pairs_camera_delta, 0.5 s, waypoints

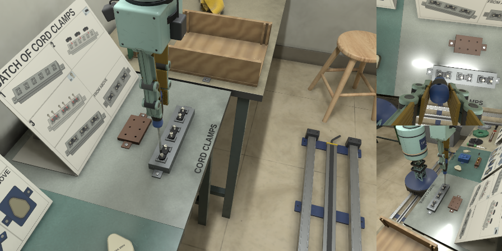R -66 -53 761, 0 70 72, 30 -68 67, 32. Camera 726, 0 -70 -71

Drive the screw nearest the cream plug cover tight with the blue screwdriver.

position x=+2 y=-1 z=+1 rotation rx=+0.3 ry=-31.8 rz=-32.5 grip=-32
